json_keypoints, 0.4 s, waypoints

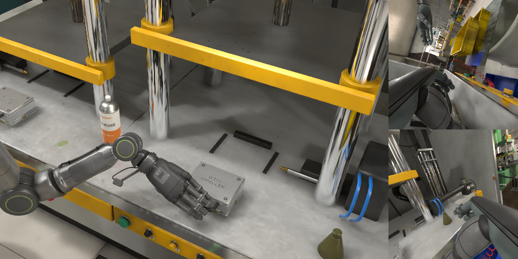R 655 -212 196, 32 75 -57, 94 -29 15, 114, tips 18 -13 147, 25 124 148, 5 125 149, -15 125 145, -33 123 122. L 620 131 37, 60 0 -80, -29 93 -22, 84, tips 19 -6 149, 25 -107 149, 6 -109 149, -15 -107 145, -32 -106 130. Camera 367 -717 1008, 23 75 -62, 96 -27 3
{"right": {"points": [615.9, -302.0, 264.4, 591.4, -192.3, 185.2, 718.2, -231.2, 205.8], "thumb": [17.7, -12.6, 147.0], "index": [25.1, 124.1, 148.4], "middle": [4.7, 124.6, 149.1], "ring": [-14.9, 125.1, 144.7], "little": [-33.4, 123.0, 122.4]}, "left": {"points": [547.0, 131.6, 132.8, 604.6, 179.9, 25.7, 634.5, 82.6, 48.7], "thumb": [19.5, -5.8, 148.6], "index": [25.0, -107.0, 148.8], "middle": [5.7, -108.8, 148.8], "ring": [-14.8, -107.3, 144.6], "little": [-32.0, -106.1, 129.9]}}

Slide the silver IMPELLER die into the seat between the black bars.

{"right": {"points": [617.3, -300.8, 264.0, 592.7, -191.3, 184.7, 719.5, -230.1, 205.2]}, "left": {"points": [595.5, 181.3, 123.7, 659.9, 234.5, 23.0, 690.5, 137.4, 45.1], "thumb": [16.7, -4.1, 147.5], "middle": [3.6, -105.3, 149.7], "ring": [-14.8, -107.1, 144.6], "little": [-32.8, -109.4, 128.6]}}
